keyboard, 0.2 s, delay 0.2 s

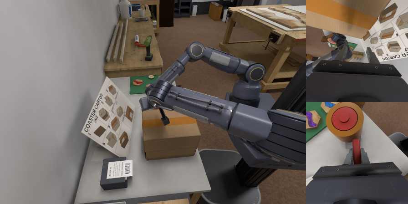R 51 704 758, 30 81 51, 86 0 -51, 22. L -26 483 501, -21 79 58, -94 0 -34, 60. Base. Camera 1591, -2 68 74, 100 3 0

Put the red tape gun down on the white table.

R> f6 s1 i1 l1 x22
